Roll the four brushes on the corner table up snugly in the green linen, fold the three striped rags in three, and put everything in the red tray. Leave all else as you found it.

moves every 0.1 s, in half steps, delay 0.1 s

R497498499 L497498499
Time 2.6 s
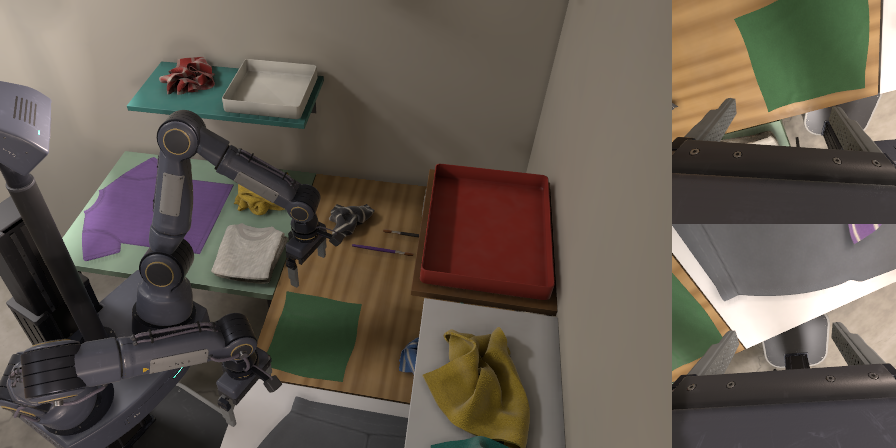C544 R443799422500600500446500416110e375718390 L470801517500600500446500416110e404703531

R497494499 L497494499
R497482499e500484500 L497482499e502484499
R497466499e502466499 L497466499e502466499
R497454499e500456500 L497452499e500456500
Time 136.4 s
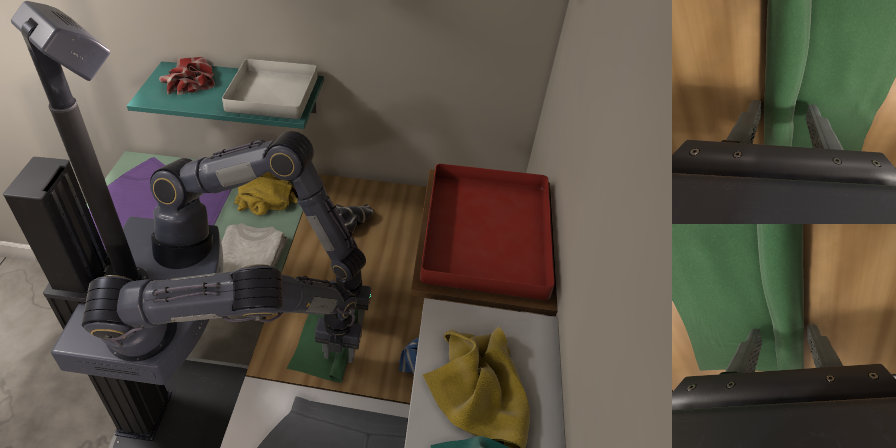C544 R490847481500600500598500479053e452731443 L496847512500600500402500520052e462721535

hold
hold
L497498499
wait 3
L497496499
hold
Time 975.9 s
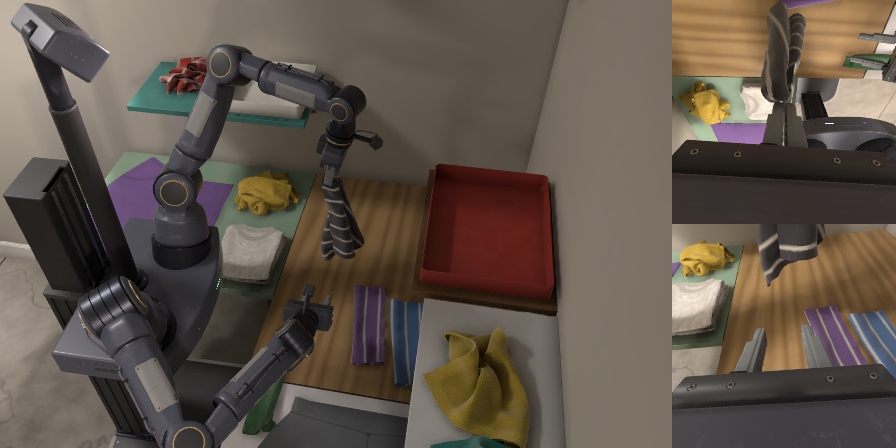C544 R477808501519545587598500479041e419782387 L484749544479598501478497402002e427688580

L497498495496466509500
L498500497495466508500
L499500498495466508500
L499498498494468509500
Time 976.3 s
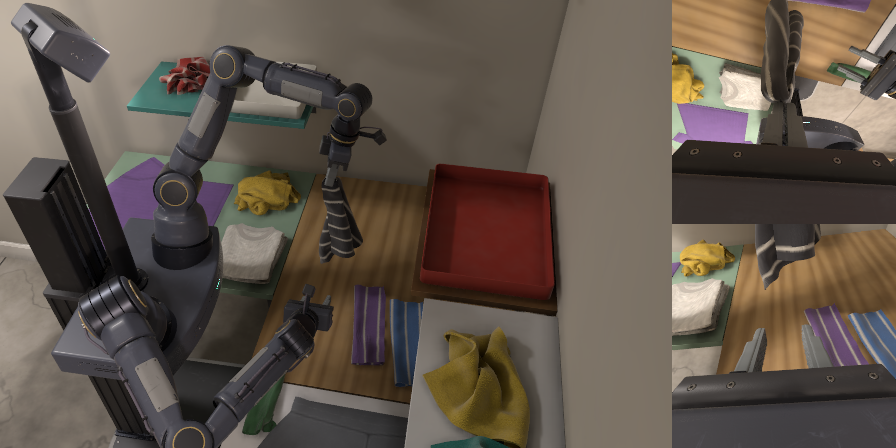C544 R477808501519545587598500479041e419782387 L484749543473596492504493400002e428689580

L498498497495466510500
L500498496496466509500
L499498494495468508500
L499500494495468508500
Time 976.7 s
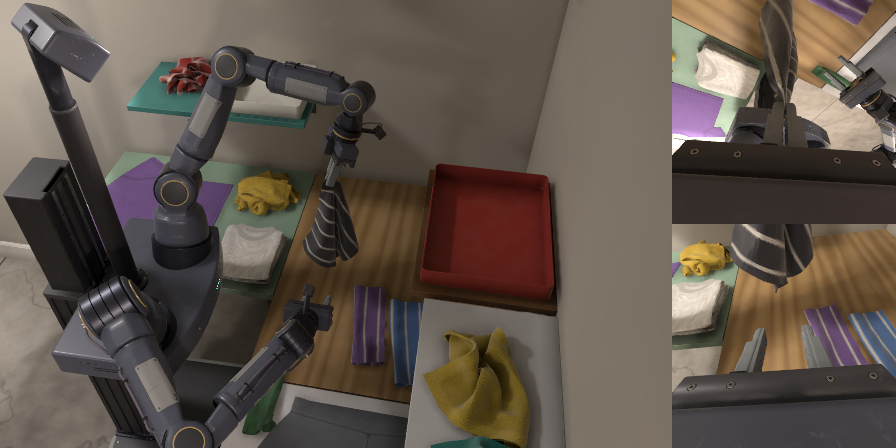C544 R477808501519545587598500479041e419782387 L484749542470594482529491405002e429690580

L498500497496466509500
L499498498496466509500
L500498496495466508500
L500498496494466509500
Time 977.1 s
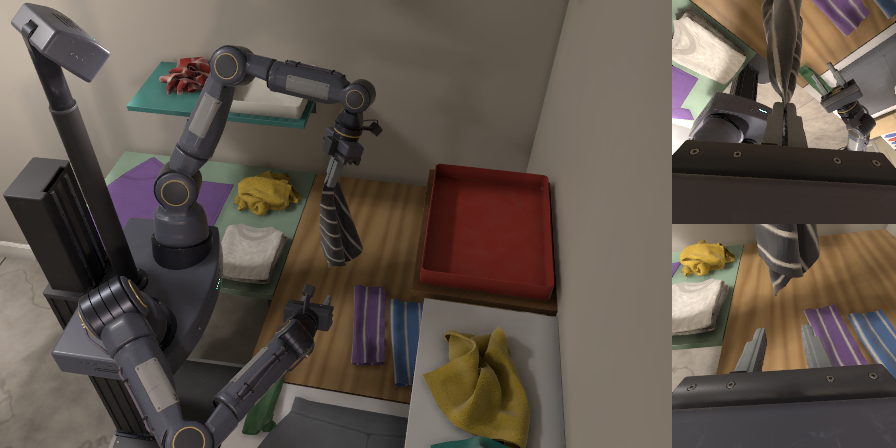C544 R477808501519545587598500479041e419782387 L485749541470591471552491415002e428689581

L500498496495466510500
L500498496496466509500
L498500497495468508500
L498498497495468508500
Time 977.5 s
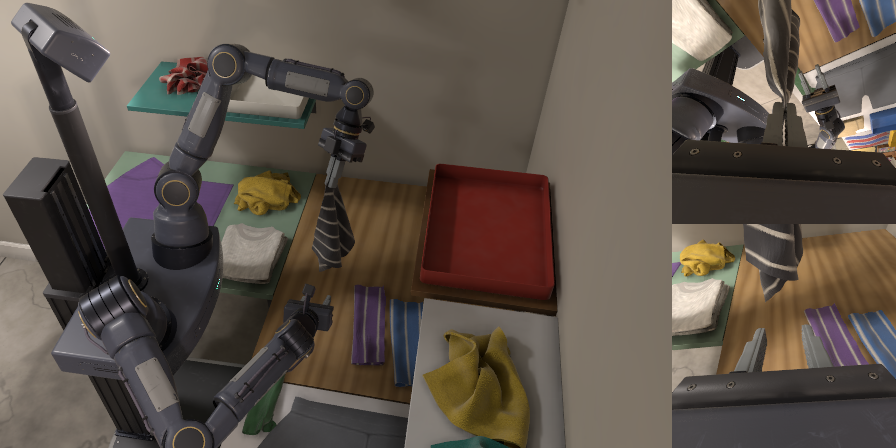C544 R477808501519545587598500479041e419782387 L485749540472588461572492431002e426689582

L499498498496466509500
L498498497496466509500
L498500497495466508500
L498498497495466508500
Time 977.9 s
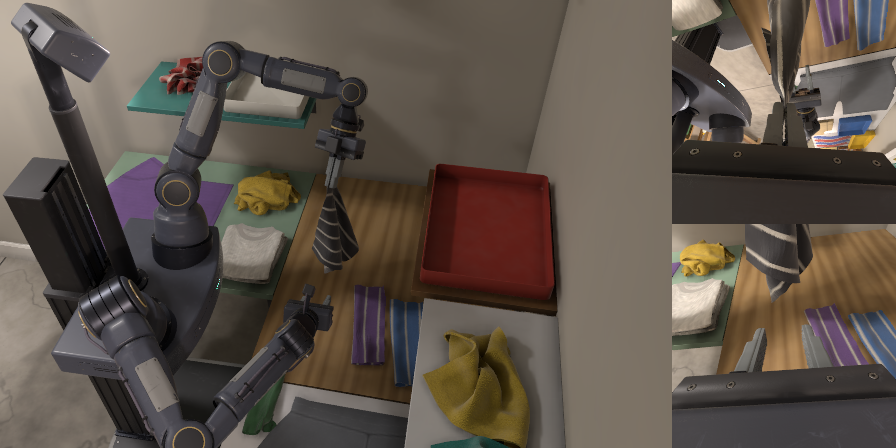C544 R477808501519545587598500479041e419782387 L485749540477585452587496451002e422687583

L499498498495468508500
L499498498497480507500
hold
hold
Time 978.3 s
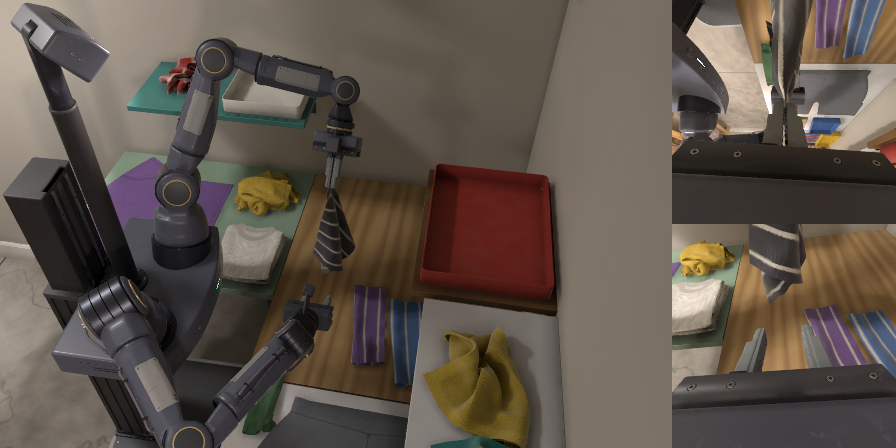C544 R477808501519545587598500479041e419782387 L485749539484582445596500471002e419686584

hold
hold
hold
hold
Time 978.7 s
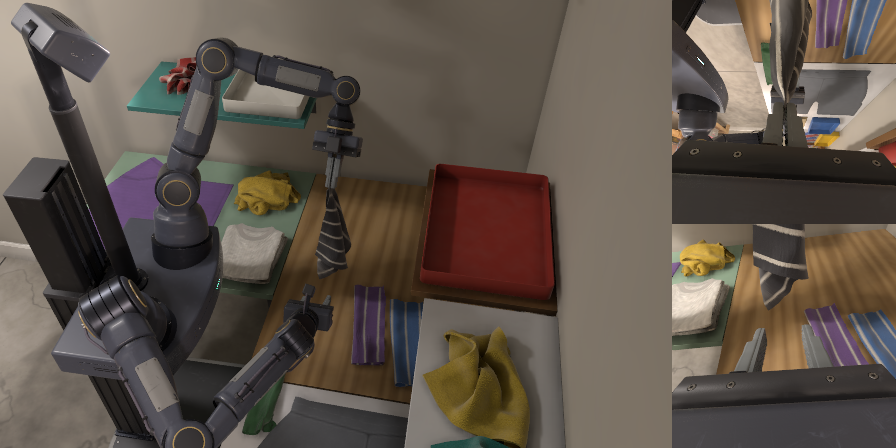C544 R477808501519545587598500479041e419782387 L486749539483582445596500471002e419686584

hold
hold
hold
hold
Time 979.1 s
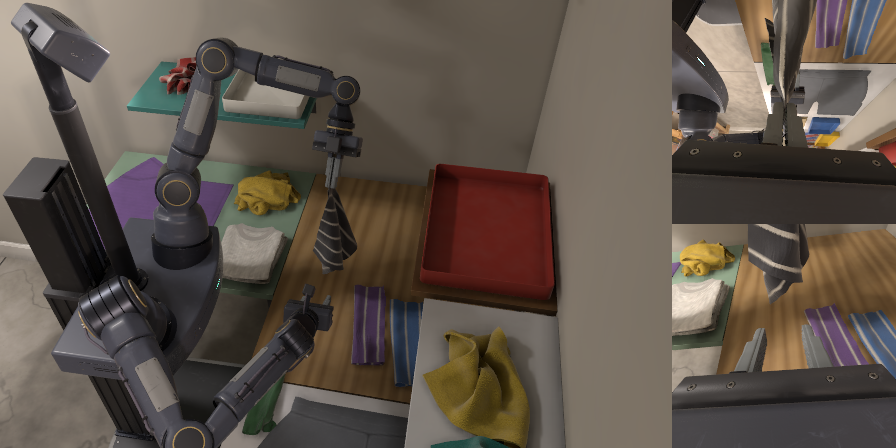C544 R477808501519545587598500479041e419782387 L485749539483582445596500471002e419686584

hold
hold
hold
hold
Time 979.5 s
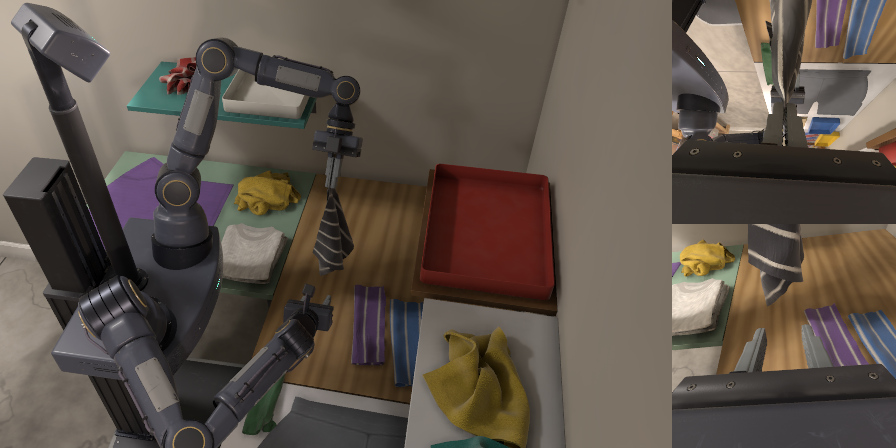C544 R477808501519545587598500479041e419782387 L485749539483582445596500471002e419686584

hold
hold
hold
hold
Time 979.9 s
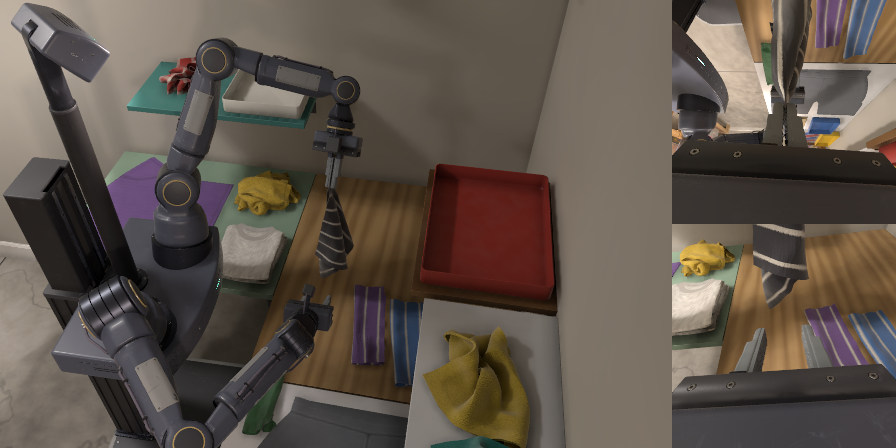C544 R477808501519545587598500479041e419782387 L485749539483582445596500471002e419686584

hold
hold
hold
hold
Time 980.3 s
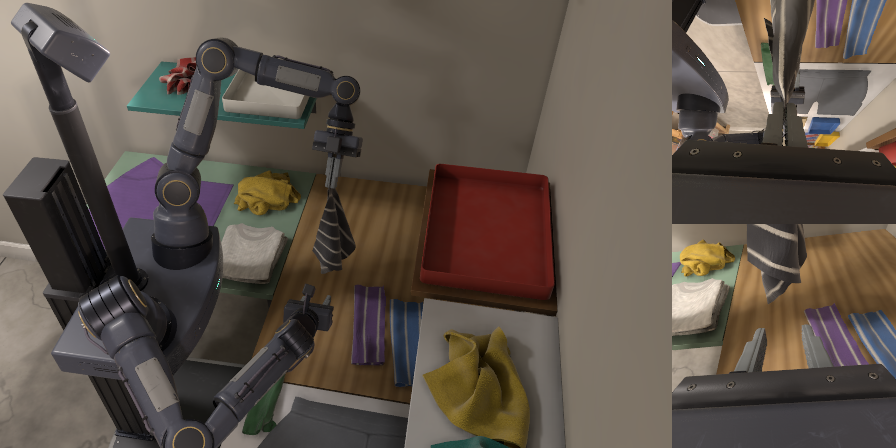C544 R477808501519545587598500479041e419782387 L485749539483582445596500471002e419686584

hold
hold
hold
hold
